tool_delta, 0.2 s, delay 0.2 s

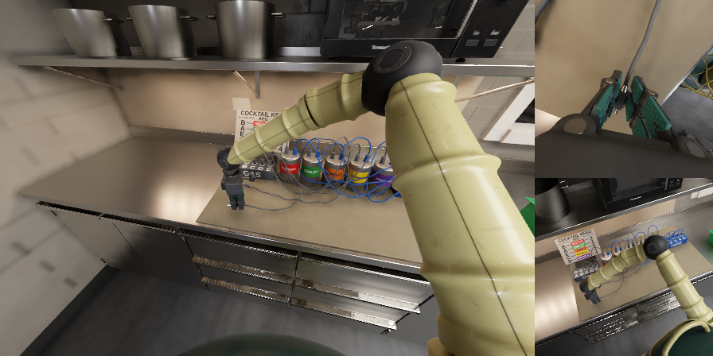R -126 543 549, 2 100 5, -1 5 -100, 18. Base. Camera 603, 0 60 80, 100 0 0

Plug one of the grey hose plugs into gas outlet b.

R499484464513505469482 B500500500
